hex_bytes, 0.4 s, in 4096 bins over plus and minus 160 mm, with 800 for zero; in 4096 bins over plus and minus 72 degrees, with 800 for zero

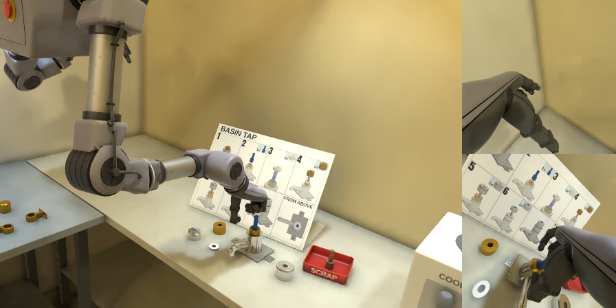R 86 567 993, 6 100 4, 66 -7 75, 29, tips 15 16 108, 24 77 110, 5 43 74, -11 40 66, -27 38 60. L -390 244 1632, 44 87 23, 30 10 -95, 96, tips 15 12 123, 26 -105 124, 5 -106 125, -16 -106 122, -40 -102 103. Base. Camera 671, 3 36 93, 100 -8 0

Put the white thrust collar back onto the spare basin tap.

9396CE95A82881C643B2A800800800800800800800800800800800800800800800800800800800800800000800800800800800800800800800800800800800800800800800800
